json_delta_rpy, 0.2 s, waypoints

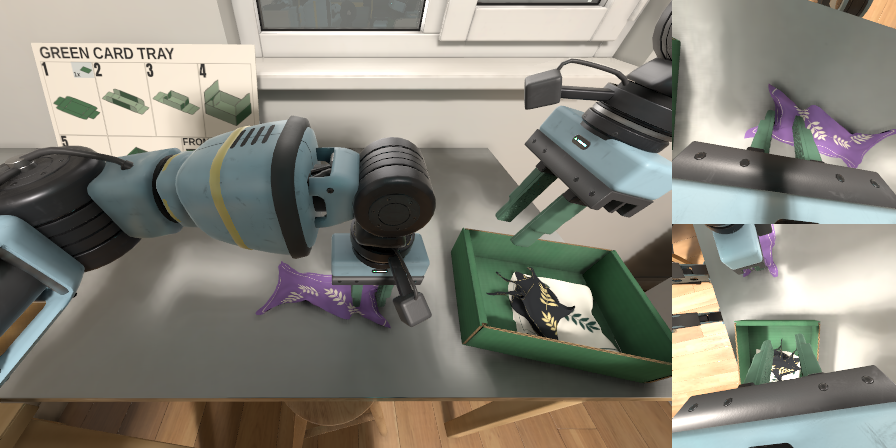R 460 -223 925, 0 25 -97, 100 0 1, 32. L 432 -50 796, 0 1 -100, 0 100 1, 26. Base. Head 0 46. Camera 242 0 1149, 70 0 -72, 0 -100 0

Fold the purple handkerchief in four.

{"left": {"position": {"x": 0.0, "y": 1.0, "z": 5.0}, "grip": 0.27}, "base": {"forward": 0.1, "left": -0.1, "turn_left": 0.0}}
